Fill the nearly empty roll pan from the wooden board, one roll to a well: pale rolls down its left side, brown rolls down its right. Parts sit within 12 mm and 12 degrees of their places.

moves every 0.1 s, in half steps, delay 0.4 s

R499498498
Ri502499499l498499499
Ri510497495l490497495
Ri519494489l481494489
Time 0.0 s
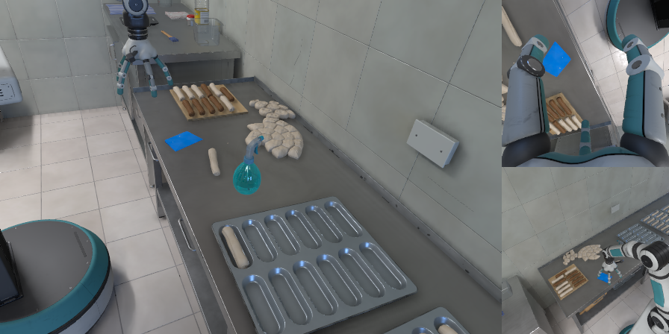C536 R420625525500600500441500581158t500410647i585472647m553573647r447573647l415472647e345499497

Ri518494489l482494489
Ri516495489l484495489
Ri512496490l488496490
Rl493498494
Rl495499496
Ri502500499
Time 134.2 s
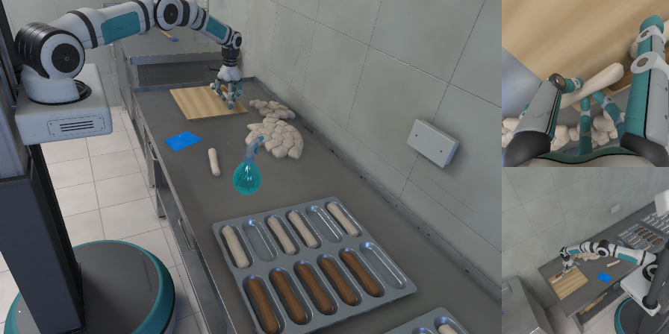C536 R490668605501600499591500541023t500481647i605466636m512516646r488516646l400468639e436567528

R563490379
R563492379
R563494379500502500500
R563494379
R563494379
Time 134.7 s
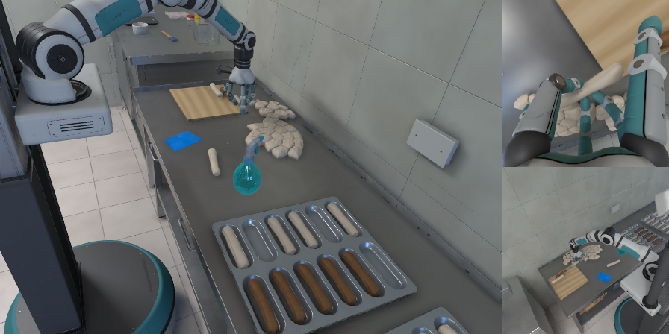C536 R504661578501600500592500540023t500481647i604466637m512516646r488516646l401468640e443548516

R563494379
R563496378
R563498378
R561496379
R561496379
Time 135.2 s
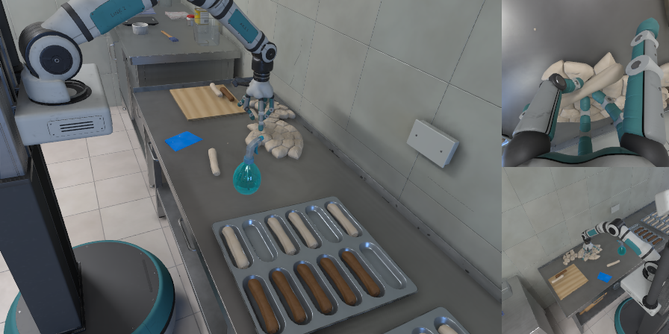C536 R522660547500600500592500540023t500481647i602467638m512516646r488516646l401468640e451539501

R559496377
R559498377
R557498376498502500500
R555498376
R555496376
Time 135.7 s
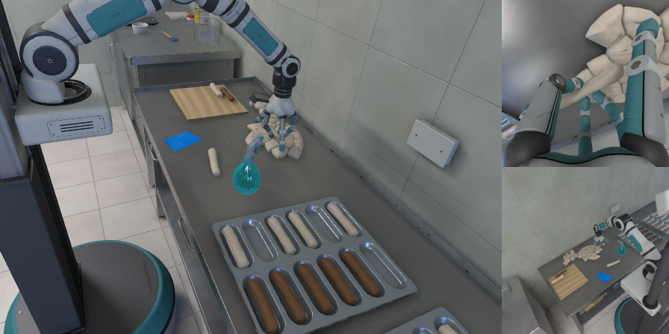C536 R538660514500600500592500540023t500481647i602467638m512516646r488516646l401468640e459539485

R553496375
R551496375
R549498374
R546498373500502500500
R538498371
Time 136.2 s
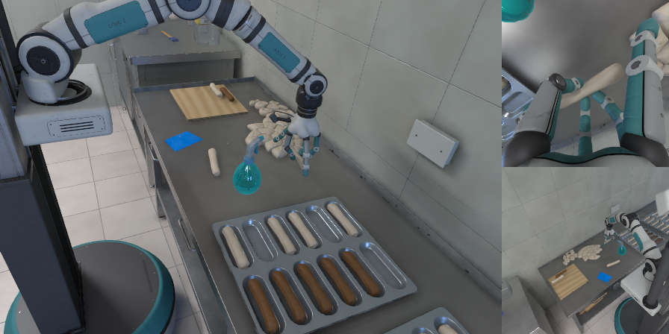C536 R555660478500600499592500539022t500481647i602467638m512516646r488516646l401468640e468545466

R525498374
R511500381
R503506396
R498514415
R499524446
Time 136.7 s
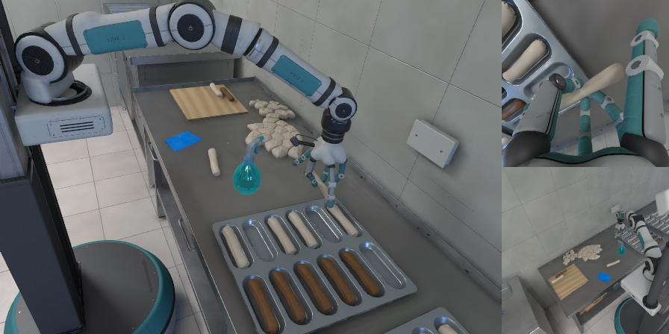C536 R566660444500600500592500538022t500481647i602467638m512516646r488516646l401468640e473557450

R497530477
R497524495t500504498m499498500
hold
hold
hold
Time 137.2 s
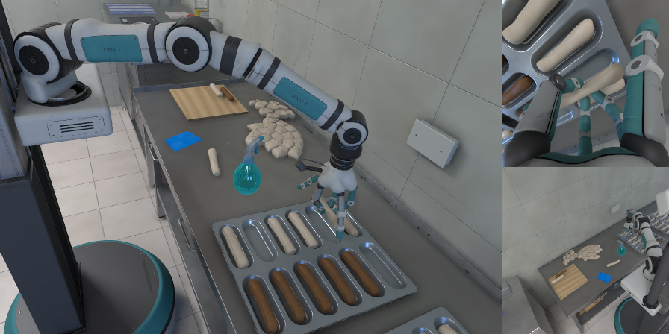C536 R567664425500600500592500538022t500481647i602467638m512516646r488516646l401468640e473564441

R498498501
R498504501
R499524504
R499542504m499497498r502497498
R497540503
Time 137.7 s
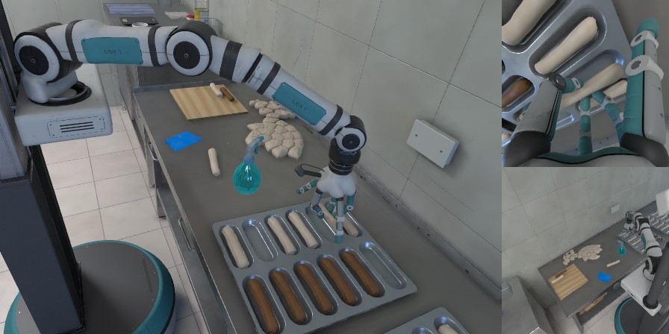C536 R567667425500600500592500538023t500482647i602467638m512516647r488516646l401468640e473566441

R498524501500500498500
R498508500
hold
hold
hold
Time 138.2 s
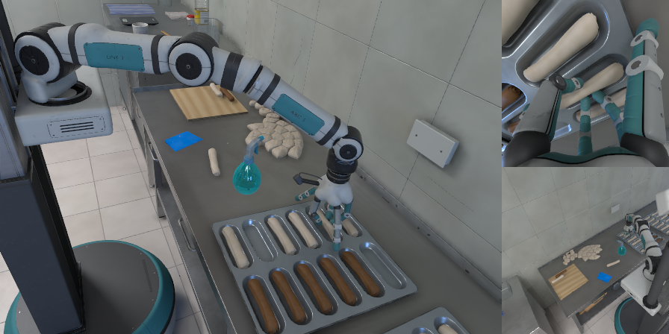C536 R567675425500600500592500538022t500482647i602467638m512516646r489516646l401468640e474572441

hold
hold
R497496503
hold
R497496503
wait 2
Rt500503498i502499498m499498499r501498499
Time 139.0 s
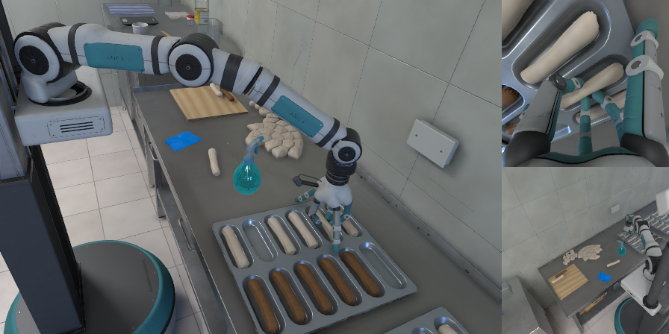C536 R567675426500600500592500538022t500482647i602467638m512516646r489516646l401468640e474572441

Rt500501500i501500499m500499500r500499500
Rt500499500i501500500m500501500r500501500
Rm501501500r499501500
Rt500499500
Rm501502500r499501500
Rt500498500m501502500r499501500
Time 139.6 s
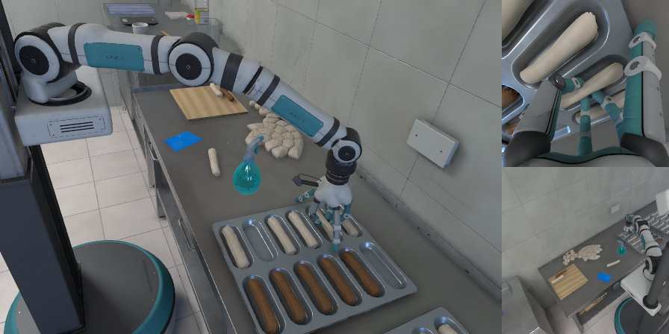C536 R567675426500600500592500538023t500481647i600468640m512516647r488516646l401468640e474572441

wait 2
Rm501502501
hold
Rm502503501
hold
R498494501t500499500m503504501r499501500
R498480501m503505501
R497460503
R496440516t500498500i504498497m500501500r499501500l494498496
R495432536i507498494m499498500l491497493
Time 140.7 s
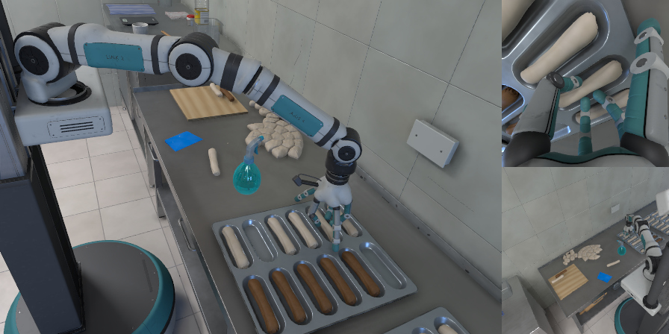C536 R567675426500600500592500538027t500478647i602467638m513517646r487517646l401468640e474572441

R495440569i508497493l490497493
R495456598m499498500r500501501l492497493
R488476616i507498494l495498495
R478490622l498499498
R466496623500498500500i504499496
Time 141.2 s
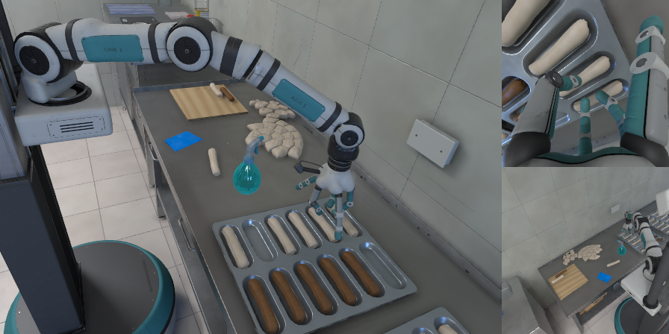C536 R567663431501600500593499538032t500476647i606465635m515521647r486518646l395466635e473559445

R458498621i502499498l498499498
R450498620i502499498l497499497
R449498617
R447498617i502500498l496499496
R445500616
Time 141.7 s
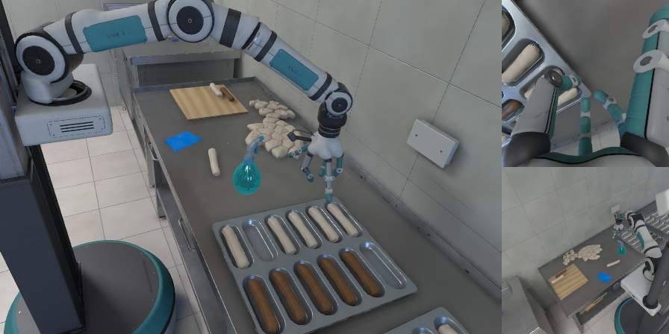C536 R562659462501600499592500539032t500476647i611464631m514519647r486519647l390464632e470548460

R445498616
R443498614
R443498614502498500500
R441500613
R441500613
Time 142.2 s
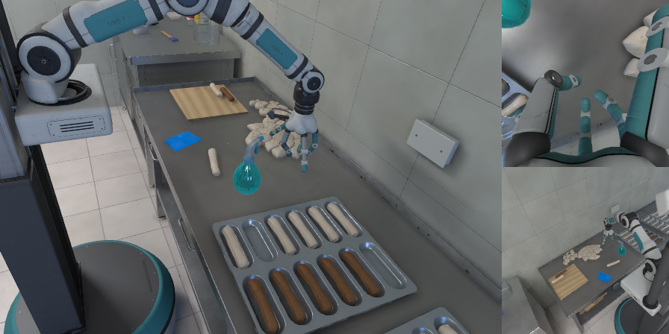C536 R548659494501600499592500539032t500476647i613464629m514519647r486519647l389464631e463540475

R442498611
R440498611
R438498610
R438500610500498500500
R438500610
